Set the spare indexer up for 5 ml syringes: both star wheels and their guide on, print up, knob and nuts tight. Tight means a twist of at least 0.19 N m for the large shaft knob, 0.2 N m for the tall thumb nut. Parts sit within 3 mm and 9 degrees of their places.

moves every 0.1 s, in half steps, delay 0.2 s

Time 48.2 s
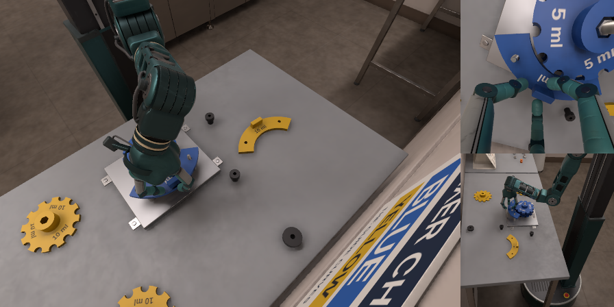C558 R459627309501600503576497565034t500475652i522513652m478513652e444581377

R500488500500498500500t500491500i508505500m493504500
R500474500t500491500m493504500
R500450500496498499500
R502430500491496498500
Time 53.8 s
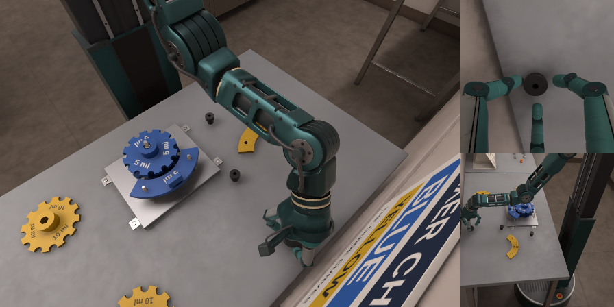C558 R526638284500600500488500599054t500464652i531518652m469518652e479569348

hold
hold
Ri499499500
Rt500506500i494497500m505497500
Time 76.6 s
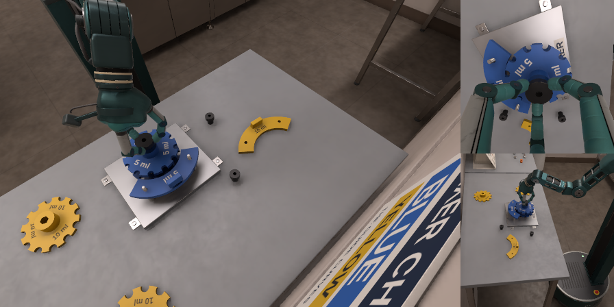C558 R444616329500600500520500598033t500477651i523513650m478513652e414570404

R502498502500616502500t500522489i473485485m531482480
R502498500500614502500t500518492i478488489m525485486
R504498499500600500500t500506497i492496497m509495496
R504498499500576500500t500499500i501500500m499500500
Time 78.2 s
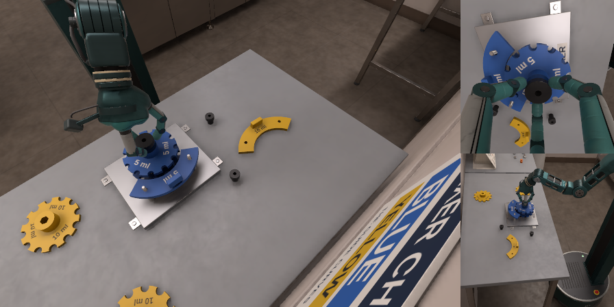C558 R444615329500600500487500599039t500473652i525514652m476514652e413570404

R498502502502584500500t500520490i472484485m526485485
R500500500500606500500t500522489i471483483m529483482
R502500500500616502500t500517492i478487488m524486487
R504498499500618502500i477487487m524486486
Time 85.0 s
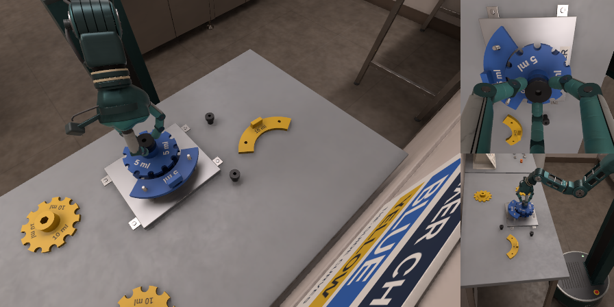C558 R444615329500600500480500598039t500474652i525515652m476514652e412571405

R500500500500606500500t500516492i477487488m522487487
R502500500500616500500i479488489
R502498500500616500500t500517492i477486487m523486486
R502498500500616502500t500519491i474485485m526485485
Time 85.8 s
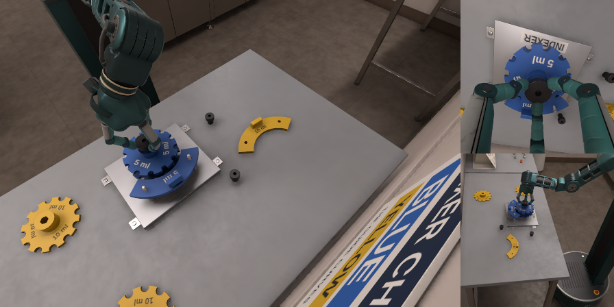C558 R443616330500600500594500534034t500476651i523513651m478513652e424559393

Rt500499500i501501500m498501500
R502498498t500498500i501501500m498501500
Rt500494500i504502500m495503500
Rt500491500i506503500m494503500
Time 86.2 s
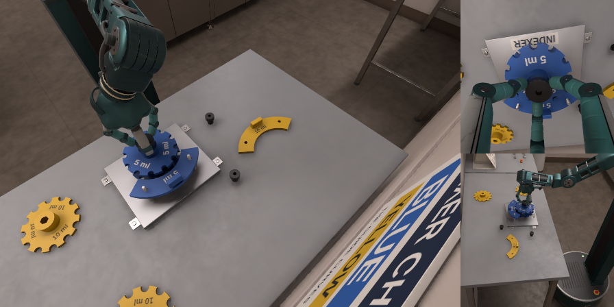C558 R443615330500600500600500506039t500474651i526515652m476514652e427552387

Ri506503500
Rt500496501i502501501
R500504500
R500508500500498500500m499501501
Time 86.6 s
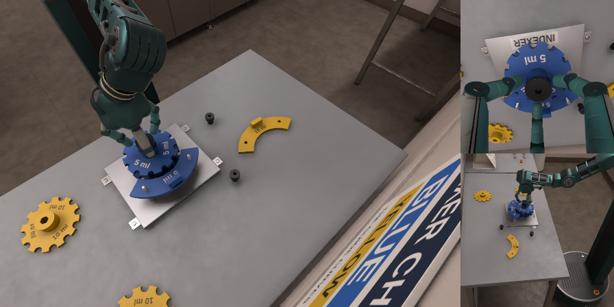C558 R444615329500600500600500506054t500465652i531518652m470517652e427552387

R500506500500474500500
R500502502500444500500
R500500502500414500500
R500500502500396500500
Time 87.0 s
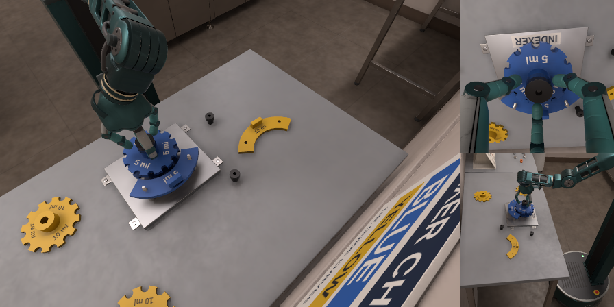C558 R444616329500600500598500518055t500464652i531518653m469518653e427553388

R500500502500386500500
R498500502500384500500t500502500i497498500m503498500
R498502500500384500500t500508500i492496500m507496500
R498502500498386500500t500511500i495497500m509495500
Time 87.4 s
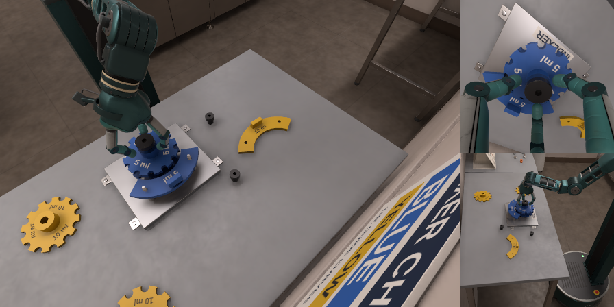C558 R444616330500600501560499580055t500464652i531518653m469518653e421564398

R498500498498400498500t500505500i495497500m505497500
R498500498500422498500i498499499m502499499
R500500498500478498500t500504498i491495497m507496497
R500500500500538500500t500511495i484491492m516491492
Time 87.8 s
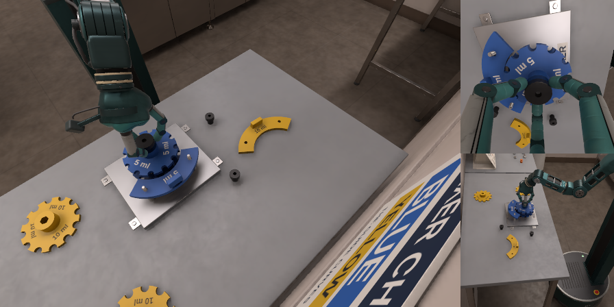C558 R444616329500600500488500599039t500473652i525514653m476514653e413571405

R500500502500582500500t500518492i476486487m524486487
R502500500500604500500m524486487
R502498500500614500500t500519491i473484484m528484483
R502498500500618502500
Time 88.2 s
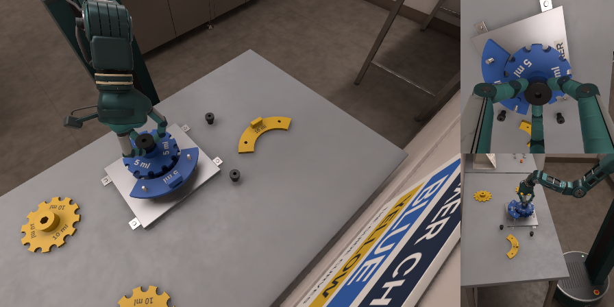C558 R443617330500600500518500598033t500476651i522513651m477513652e414570404

R504498499500618502500i474485484
R504498497500616502500t500515493i479488488m523487488
R504496497500602502500t500506498i491495497m509495497
R503496495500580502500t500499500i500500501m499500500
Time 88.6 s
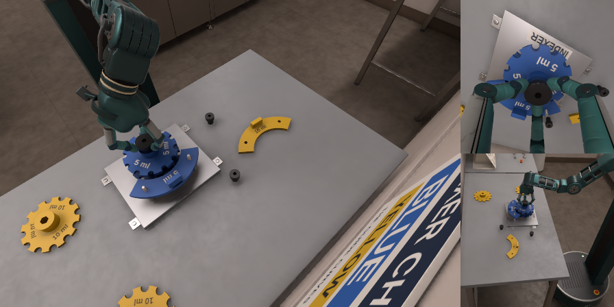C558 R443617330501600500585499553033t500477651i522512651m477513652e422562396

R503498495500524500500t500499500i501500500
R503498495500466500500t500499500i501500500m498501500
R504500497500420500500t500499500i500500499m498501500
R502500500500396500500t500496500i503502499m495503500
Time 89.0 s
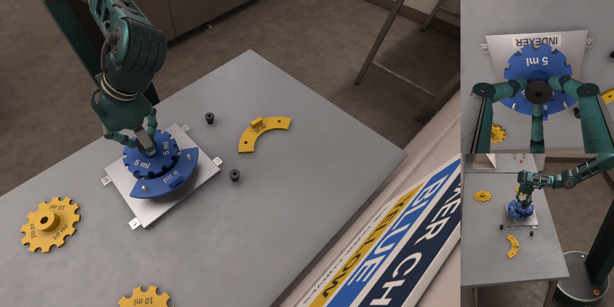C558 R443617330500600500598500519038t500474651i524514653m476514652e426553388

R498500502500386500500t500491500i506503499m494503500
R496500503500384500500t500500501i501501500m501499501
R496500501500384500500t500503501i501501501
R498500500498386498500t500504500i501501500m504498500
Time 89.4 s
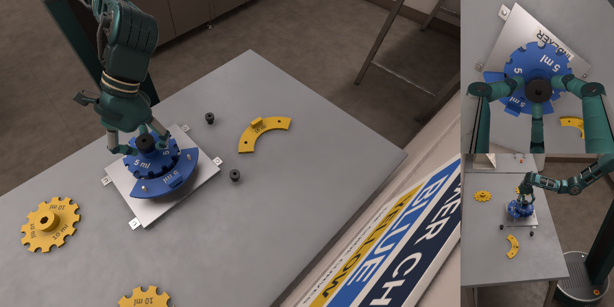C558 R444616329500600501560499580049t500467652i529517652m471516652e421564398

R498500500498400498500t500505500i501501500m505497500
R498502500498422500500t500510496i486492495m513492494
R500500500500478500500t500521490i471483486m527484484
R498502500502536500500t500529483i462478475m537479472
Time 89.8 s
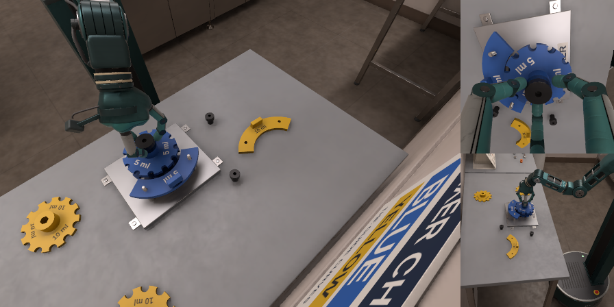C558 R444616329500600500488500599041t500474652i529517652m476514653e413571405

R498500500502582500500t500526485i468482479m536479474
R500498502500606500500t500525486i469482480m535480475
R500498502500614500500t500524487
R502498502500616500500
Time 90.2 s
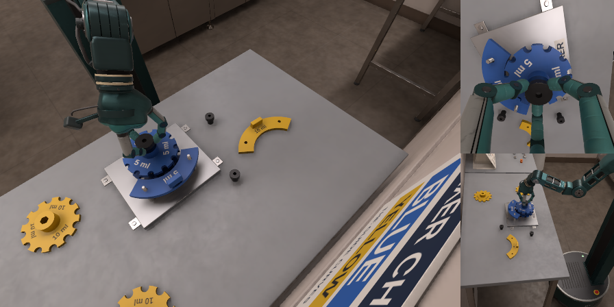C558 R443617329500600501509499600033t500477650i522513650m478513651e414570404

R502498500500616502500m535479475
R504498499500614502500t500520490i474486485m529483481
R504498499500602502500t500508497i489494496m512493495
R504498497500584502500t500499500i500500501m500500501
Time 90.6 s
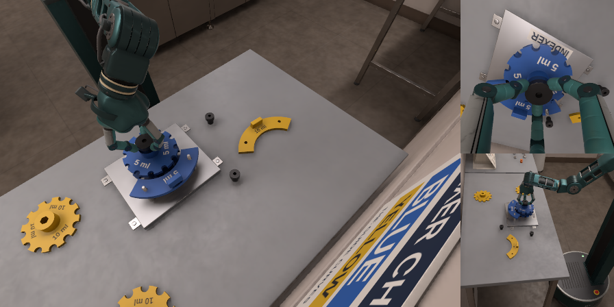C558 R443617330501600500585499553033t500477650i522513650m478513651e422562396

R504498497500550502500t500499500i501500500m499501500
R504498497500520500500t500499500i501500500m499501500
Rt500499499i501500499m498501499
Rt500496500i503502500m495503500
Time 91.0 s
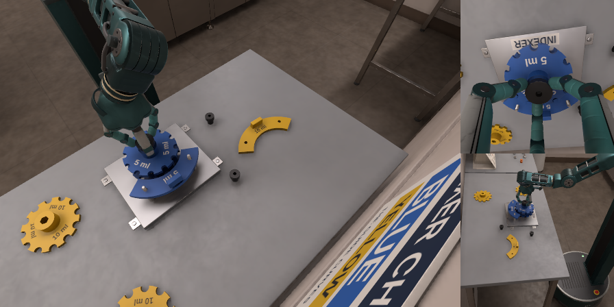C558 R443616330499600499600501506038t500474651i525514651m476514652e427552387

Rt500492500i506503500m494504500
Rt500491501i507504501
R500500500502496500500t500495501i504502501
R500500500502472500500t500498501i501500501
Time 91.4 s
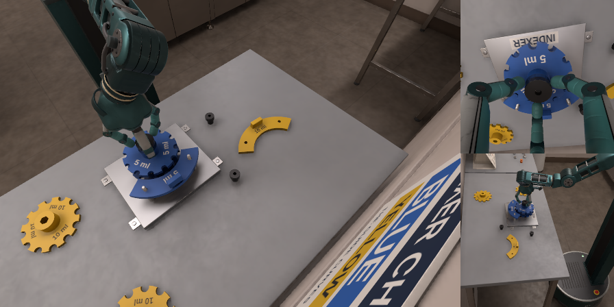C558 R444616329500600499600500506049t500468651i529517651m471516652e427552387

R500500500500444500500m499501501
R500502502500416500500
R500502502500396500500
R498500502500386500500
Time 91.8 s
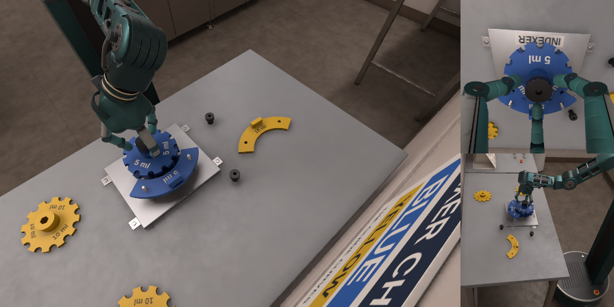C558 R444616329500600500595500532055t500464652i531518652m469518652e426555390

R498500502500384500500t500501500i498499500m502499499
R498500500500384498500t500507500i494496500m507496499
R498500500500386498500t500508500i493496500m507496500
R498500500498400498500t500507498i491495497m510494497
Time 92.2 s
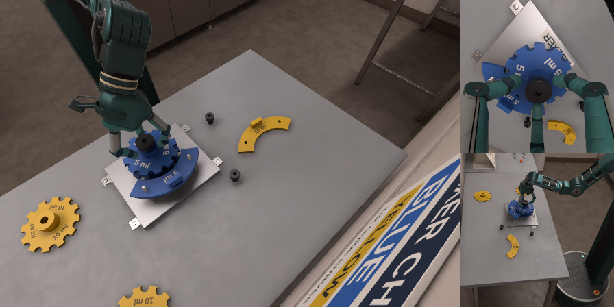C558 R444616330500600501542499591053t500465652i530517652m470517652e419566400

R498500500498422498500t500500501i499500500m500500501
R500500500500478500500t500503501m499501501
R500500498500536500500
R500502500500582500500t500505498i494497498m507496497
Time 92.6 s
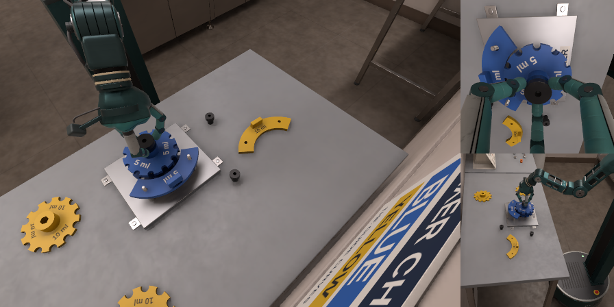C558 R444616330500600500480500598040t500471652i524514652m475514652e412571405

R500502500500604500500t500516493i478487490m524486489
R502500500500614500500t500526486i466481479m534480478
R502498498500618502500m533481479
R504498497500618502500t500522489i470483482m531482481
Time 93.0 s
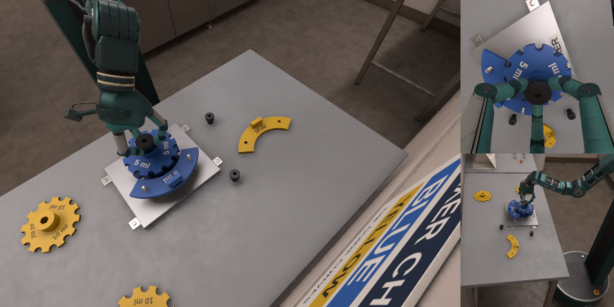C558 R443617330501600500538499593034t500476651i523513651m477513652e416569403

R504498497500614502500t500517492i476486487m525486486
R504496497500600502500t500507497i490494496m510494496
R503496495500580502500t500499500i500500501m500500501
R503498495500524500500t500499500i501500500m499501500
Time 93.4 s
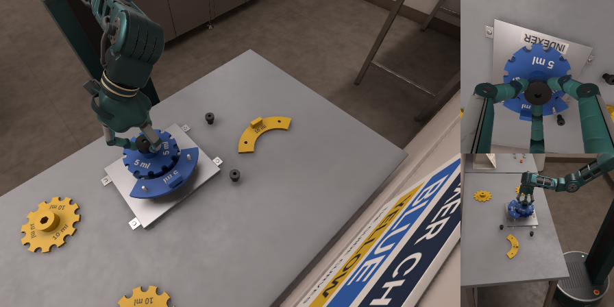C558 R443617330500600500593500536034t500477651i523513651m477513652e424559393

R501498496500464500500t500499500i501500500m498501500
R502500500500418500500t500499500i500500499
R502500500500396500500t500495500i503501499m495503500
R500500502500386500500t500491500i506503499m494503500
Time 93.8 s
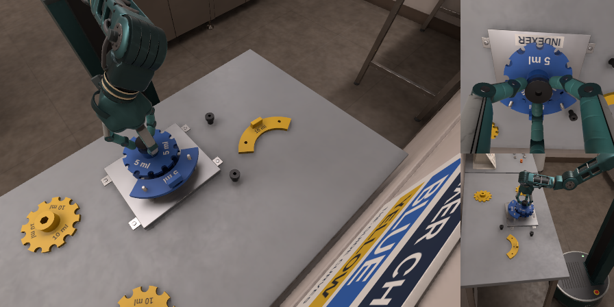C558 R443616329500600500595500532039t500473652i526515652m476514652e426555390

R498500500500384500500t500500501i499500501m502499501
R498500500500384500500m504498500
R498500500500386500500t500504501i492496501
R498500500500400498500t500505500i495497500m504497500
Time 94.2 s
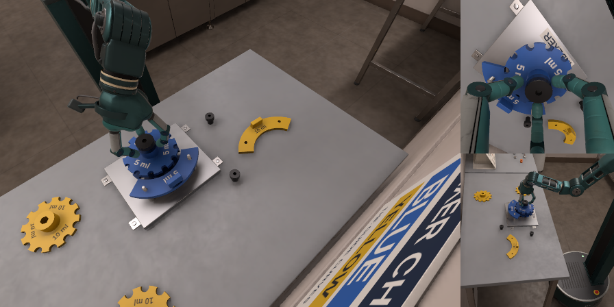C558 R444616329500600501551499586049t500467652i529517652m472516652e419566400

R498502500498422498500t500503499i497498499m503498499
R498502498498478498500t500510496i488493494m513493495
R498502498500536500500t500513494i482490491m518490491
R500500498502582500500t500514494i480488490m521488489
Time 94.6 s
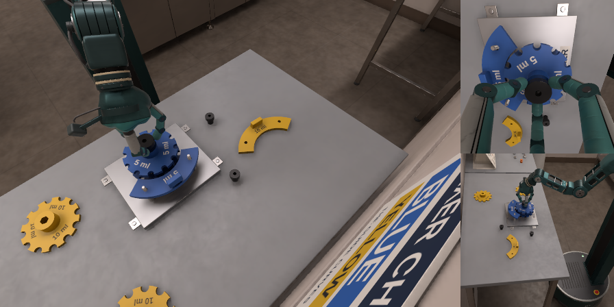C558 R444616330500600500480500598037t500475652i524514653m476514653e412571405

R500500498502606500500
R500500498500616500500t500516493i478487488m523486487
R500498498500618502500t500518492i475486486m526485486
R500498498500616502500m526485485
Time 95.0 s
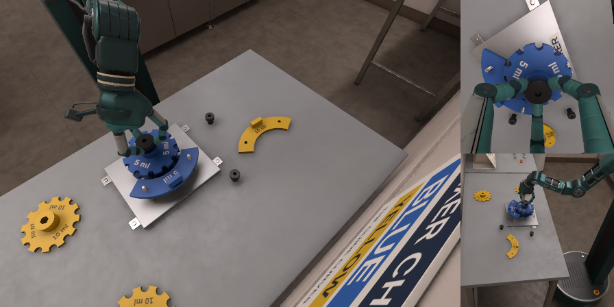C558 R444617330501600501538499592034t500476651i523513652m477513652e416569403

R502498498500616502500t500515493i479488489m521488489
R502498498500602502500t500506498i492495497m508495497
R500498498500580502500t500499500i501500500m499500500
R500498498500524500500t500499500m499501500
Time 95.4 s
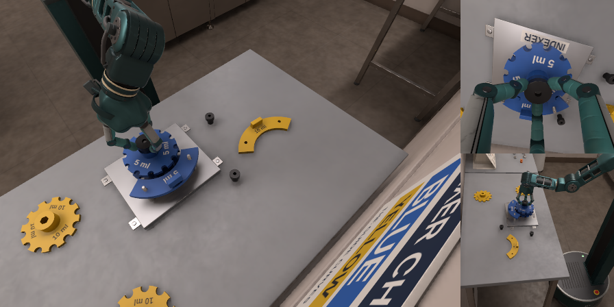C558 R443617330500600500593500536034t500476651i523513652m477513652e424559393

R502498498502466500500t500498500i501500500m498501500
R502500500502420500500t500498500i500500499m498501500
R500500502500396500500t500495500i503502500m495503500
R498500502500386500500t500491500i505503499m494503500
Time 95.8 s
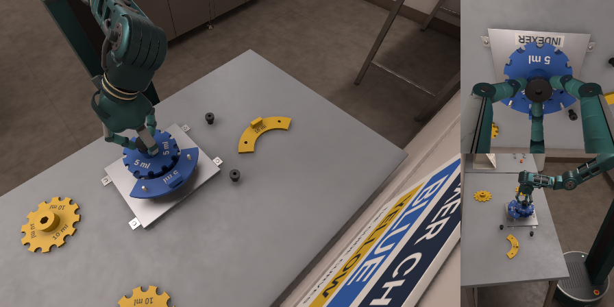C558 R444616329500600500595500532040t500473652i526515652m476514652e426555390

R496500503500384500500t500499501i501501500m502499500
R496502501500384500500t500503501i501500501
R498502500500386500500t500510500i501501500m508495500
R500500500498400498500t500511496i485491495m513492495
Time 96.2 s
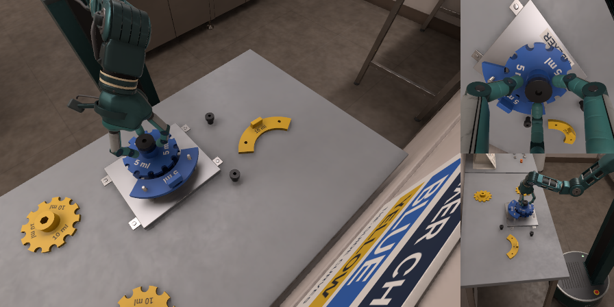C558 R444616330500600501542499591048t500468652i530517652m473516652e419566400

R500500500498422498500t500522490i468482485m527484485
R496502501500474500500t500528483i460477474m537479472
R496500501502532500500t500526485i464479476m536479473
R496500503502578500500
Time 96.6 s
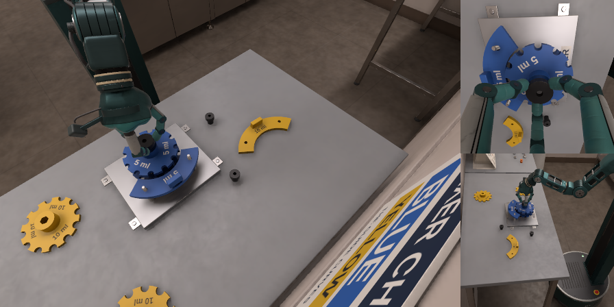C558 R444616329500600500480500598033t500478650i524514651m479512651e412571405

R496500503500604500500t500525486
R496500503500616502500t500522489i467482480m532481478
R498498502500618502500t500524486i464480476m535480474
R500498502500616502500t500522489i467482480m532481478
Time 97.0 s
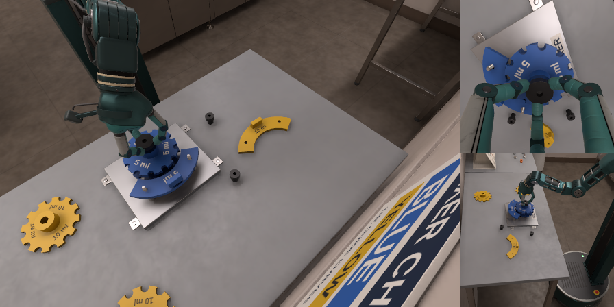C558 R444617329501600500535500594032t500478650i524514651m479512651e416569403

R500498502500614500500t500525486i464480476m535480474
R503498504500602500500
R504498497498586502500i465481476
R497498496501556504500i467482477
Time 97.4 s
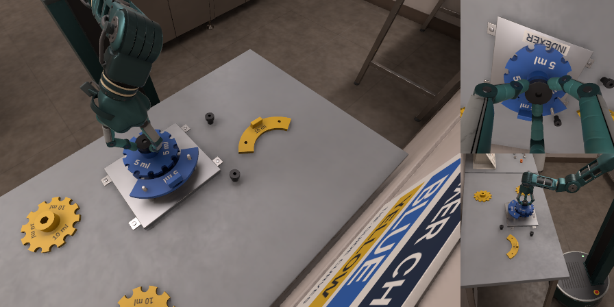C558 R443617330500600501587499549033t500478650i523513651m477513651e423560394

Rt500529484i467482478m533480475
Rt500527485i464480476m531481477
R499498504
Rt500521490i469482482m525484483
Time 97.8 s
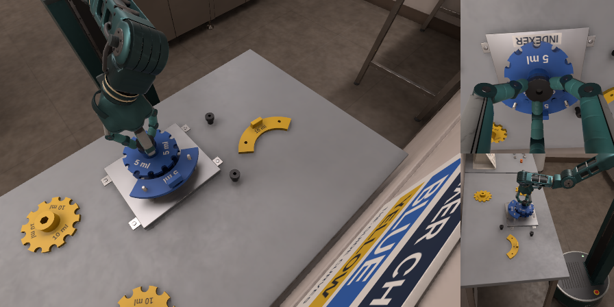C558 R444616329500600500599500514032t500477650i525514651m482511650e427553388

Rt500508497i487493495m511493495
Rt500499500i500500501m500500501
Ri501500500m499500500
R501500504t500499500i501500500m499501500
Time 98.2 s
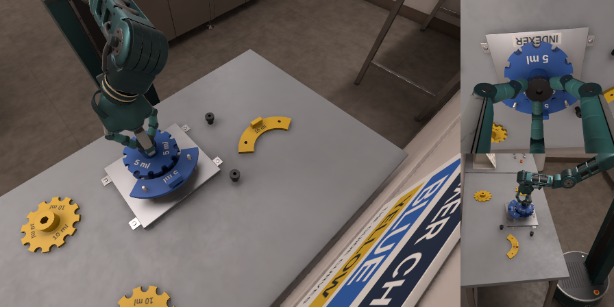C558 R444616329500600500599500514032t500476651i525514651m481511650e427553388

Rt500498500i501501500m499500499
Rt500495500i504502500m496502499
Rt500491500i506503500m491505500
Rt500492501i504502501m490506501
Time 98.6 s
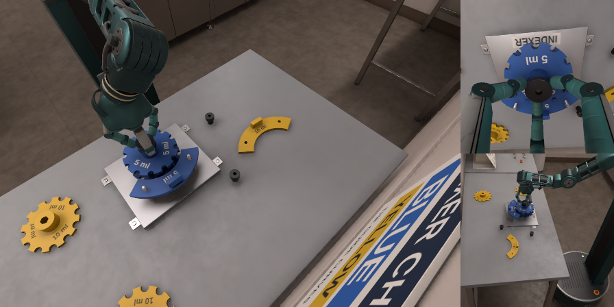C558 R443616329500600500599500511039t500473651i527515652m478513651e427552388

Rm494504501
Rm498501501
hold
R500498500
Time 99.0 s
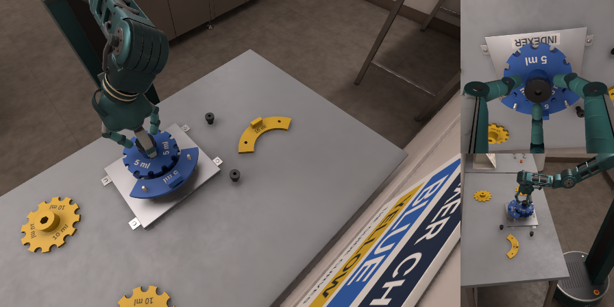C558 R444616330500600500599500511055t500465652i531518653m469518652e427552388

R500490500500496498500
R500480500500488498500
R500460500500472500500
R500444500498456500500
R505450503485444497500
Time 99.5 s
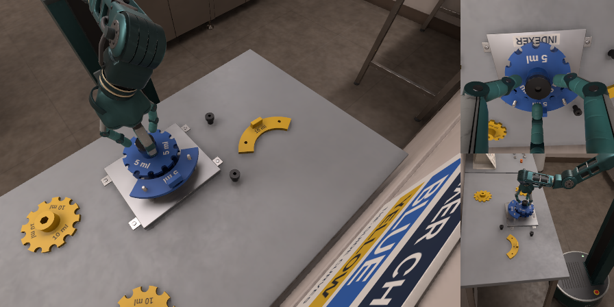C558 R444613329500600500599500517055t500465652i531518653m469518652e426554389

R512468508470440491500
R526490518457438490500
R539506525449438489500
R561526533452434493500
